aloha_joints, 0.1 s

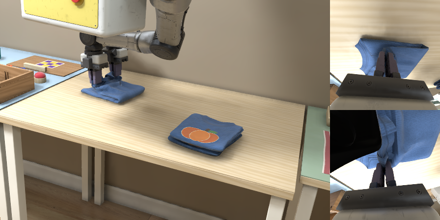R joints 49 -17 -96 75 52 -93 95, 295 215 843, -1 -11 -99, 0 -99 11, 8. L joints 77 45 -119 108 69 -52 -110, 422 216 844, 0 -10 -99, -1 -99 10, 7. Torso joints 501. Base. Camera -785 -737 1325, 80 46 -38, 53 -85 8
[1.340, 0.790, -2.072, 1.884, 1.197, -0.913, -1.917, 0.08, 0.859, -0.305, -1.668, 1.305, 0.901, -1.630, 1.665, 0.08, 0.501, 0.000, 0.000, 0.000]

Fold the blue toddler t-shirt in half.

[1.319, 0.791, -2.077, 1.857, 1.187, -0.890, -1.932, 0.07, 0.841, -0.324, -1.678, 1.252, 0.884, -1.601, 1.645, 0.08, 0.501, 0.000, 0.000, 0.000]
